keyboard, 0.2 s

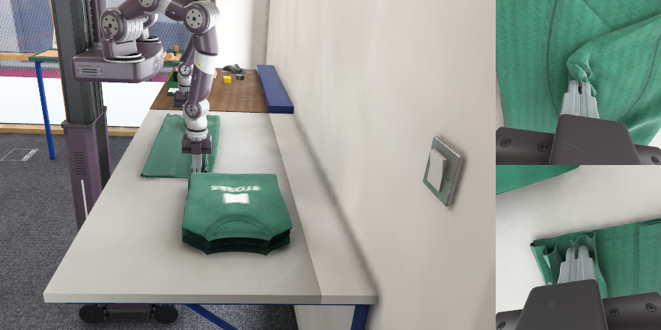R -144 615 1290, 0 100 0, -100 0 -4, 2. L -244 595 1780, 1 100 0, 100 -1 4, 3. Base. Camera 632, 2 41 91, 100 -5 0

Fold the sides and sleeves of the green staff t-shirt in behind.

R> x2 L> z2
